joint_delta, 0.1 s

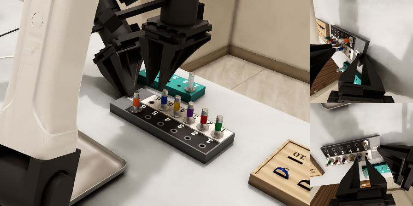R joints 15 23 88 69 90 15, 375 -201 73, -1 0 -100, -1 100 0, 21. L joints 41 45 79 25 58 51, 377 -133 22, -2 -69 -72, -3 72 -69, 15. Camera -74 -570 373, 67 55 -51, 66 -75 6

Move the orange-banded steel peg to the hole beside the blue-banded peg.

R525473536493500524500 L500500500500500500499
